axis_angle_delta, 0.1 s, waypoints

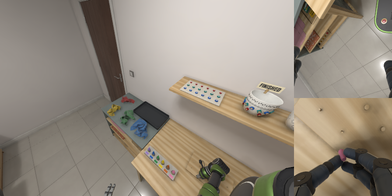R 293 -452 846, 1 -10 -100, 14 -98 10, 0, tips 0 -8 144, 12 9 147, -12 4 145. L 166 211 1012, 48 -4 -88, -87 8 -48, 126, tips 0 75 145, 12 -74 147, -12 -74 147. Base. Camera 115 -5 1845, 76 -3 -65, -4 -100 0

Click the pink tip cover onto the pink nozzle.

right position: 1.2 8.2 2.8; rotation: 0.42 -0.16 0.90 0.3; gripper: 0.1; thumb: 0.0 0.5 -0.2; index: 0.0 -0.8 -0.3; middle: 0.0 0.0 0.0
left rotation: -0.94 0.31 -0.13 0.1
base: 0.0 0.0 0.0
